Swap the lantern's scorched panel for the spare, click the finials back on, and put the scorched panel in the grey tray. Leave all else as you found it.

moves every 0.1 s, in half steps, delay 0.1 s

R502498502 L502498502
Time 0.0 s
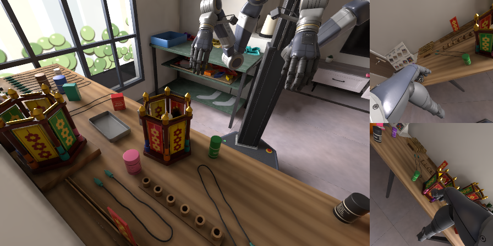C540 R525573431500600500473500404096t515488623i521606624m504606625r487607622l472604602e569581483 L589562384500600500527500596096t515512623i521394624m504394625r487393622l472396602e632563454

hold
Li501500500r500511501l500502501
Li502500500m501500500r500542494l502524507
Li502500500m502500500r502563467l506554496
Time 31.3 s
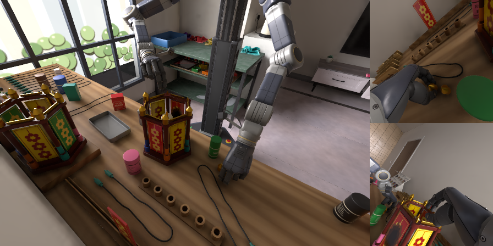C540 R483576390529566431512426434009t515535625i524558626m506559625r490540566l478539559e435543511 L543630334500600500554500584011t515465624i524438625m506442625r490457556l478458551e602557417

Rt500507500i499493500m500495500 Lt500494498i500502499m500504498
Lt500499500i500500501m500501500
Rt500507499i499493499m500495500 Lt500502500i500498500m500499500
Rm500499500 L502502504t500503500i500497500m500497500
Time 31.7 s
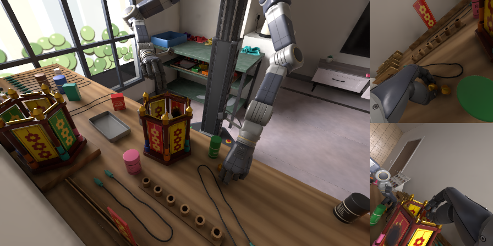C540 R483576389529566431512426434000t515540625i524553626m506555625r490540566l478539559e435543511 L543630334500600500554500584011t515465624i524438625m506441625r490457556l478458551e602557417

Rt501507498i499496499m500498499 Lt500504500i500496500m500496500
Rt501512496i499494498m500496498r500500497l501500497 Lt499509500i500493500m500490500r500501502l500501501
Ri499493497m499495497 Lt499515501i500490500m500485500r500501504l500501504
Rt501504499i499497499m500499500r500500497 Lt500516501i500489501m500485500r500502507l501502506
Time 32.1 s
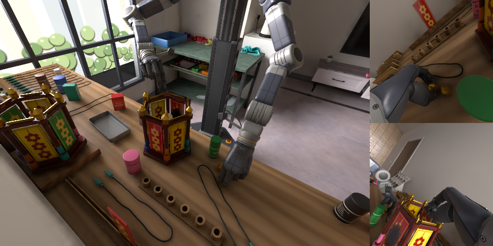C540 R483576389529566431512426434000t515543624i524551626m506553625r490540565l479539558e435543511 L543630334500600500554500584019t515468623i523433625m506436625r490458556l478459551e602557417

Ri499498499m500499500r500500497l500500498 Lt500514501i500492501m500489500l500500504
Rl500501498 Lt500511501i500498501m500499501r500500502l500500503
Rr500501498 Lt500505500i500501500m500501500r500500504l501501504
Lt500498500i500502500m500504500
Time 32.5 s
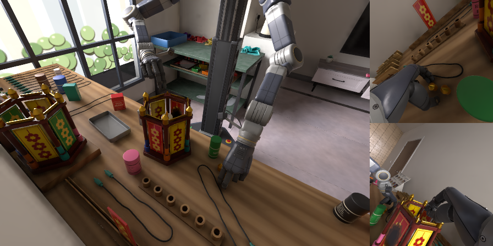C540 R483576390529566431512426434000t515543624i524551626m506553625r490540561l479540555e435543511 L543630334500600500554500584046t515484624i523424625m506422625r490459563l478460556e602557417

Lt500494500m500501500
Rr499501500 Lt501488499i500505499m500503499r500500498l500500498
Lt501483498i500507499m500505499r500500497l501500497
L500502502t501484497i500506499m500505499r500500497
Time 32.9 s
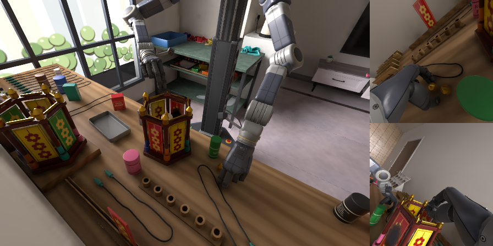C540 R483576390529566431512426434000t515543624i524551626m506553625r490541560l479540554e435543511 L543630334500600500553500584041t515482624i523426625m506425625r490460565l479461559e602557417

Lt500503501i500498501m500500501r500500502l500500502
Lt499510502i500495501r500500502l500500502
L502488504r500500502
L502464504t500507501i501495501r500500501
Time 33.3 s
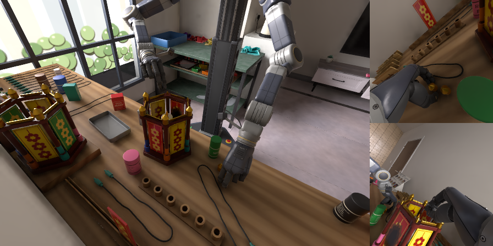C540 R483576389529566431512426434000t515543624i524551626m506553625r490541560l479540554e435543511 L543630334500600500554501584031t515474624i523429625m506428625r490460565l479461559e602557417

R502498502500500502500 L500432502t500503500i500499500
L502406502t500501500i500501500
L502394502t500499500e529474485
R500500502 L500390504t500499500e525466479
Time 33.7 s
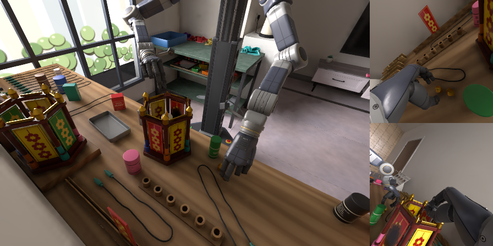C540 R483576389529567431513426434000t515543624i524551626m506553625r490541560l479540554e436543511 L543617334500600500554500584039t515481624i524426626m506427625r490460566l479461559e606556417

L492392508502504500500
L481394513502510500500
L465402523500516500500
L447414534500524500500
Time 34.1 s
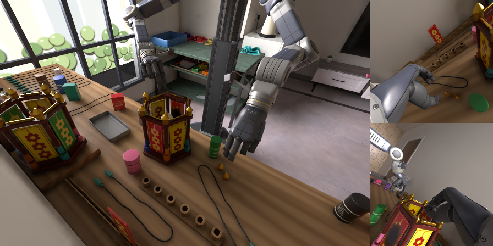C540 R483576389529567431513426434000t515543624i524551626m506553625r490541560l479540554e435543511 L541594335500600500556500583038t515480624i524426626m506427625r490460566l479461559e611549413

L432432545500530500500e479470475
L424450551500534500500e473474477
L418464553500536500500e463478478
L416472552500538500500e457482482
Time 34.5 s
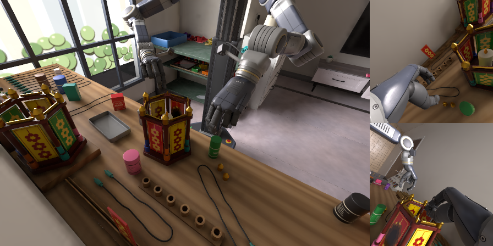C540 R483576389529567431513426434000t515543624i524551626m506553625r490541560l479540554e435543511 L527579344500600500572500569038t515480624i524426626m506427625r490460566l479461559e608544408

L418474553500538500500e453482484
L418476553502538500500e449478484
L416476552502536502500
R502498502 L418476553500536502500
